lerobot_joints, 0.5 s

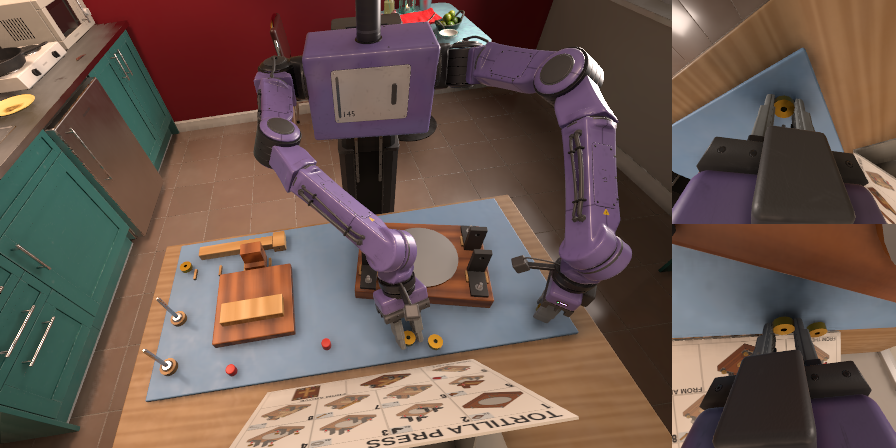R joints 92 -1 67 50 75 58 19, 686 46 30, 43 17 -88, -37 93 0, 29. L joints 112 27 28 60 -23 -72 88, 630 339 25, 1 0 -100, 85 -52 0, 27. Torso joints 765. Base. Camera 950 -41 709, -65 -8 -76, -1 100 -9
{"right_j1.pos": 91.8, "right_j2.pos": -1.0, "right_j3.pos": 67.5, "right_j4.pos": 50.2, "right_j5.pos": 74.7, "right_j6.pos": 58.4, "right_j7.pos": 19.2, "right_grip.pos": 30, "left_j1.pos": 111.7, "left_j2.pos": 27.4, "left_j3.pos": 28.5, "left_j4.pos": 60.3, "left_j5.pos": -22.5, "left_j6.pos": -72.1, "left_j7.pos": 88.0, "left_grip.pos": 29, "t1.pos": 765.3, "forward.pos": 0.0, "left.pos": 0.0, "turn_left.pos": 0.0}

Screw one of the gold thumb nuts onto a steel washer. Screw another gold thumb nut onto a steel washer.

{"right_j1.pos": 96.0, "right_j2.pos": 17.4, "right_j3.pos": 75.3, "right_j4.pos": 70.1, "right_j5.pos": 87.7, "right_j6.pos": 60.8, "right_j7.pos": -24.8, "right_grip.pos": 0, "left_j1.pos": 134.1, "left_j2.pos": 30.8, "left_j3.pos": 24.6, "left_j4.pos": 81.5, "left_j5.pos": -21.6, "left_j6.pos": -77.6, "left_j7.pos": 104.7, "left_grip.pos": 0, "t1.pos": 764.2, "forward.pos": 0.0, "left.pos": 0.0, "turn_left.pos": 0.0}
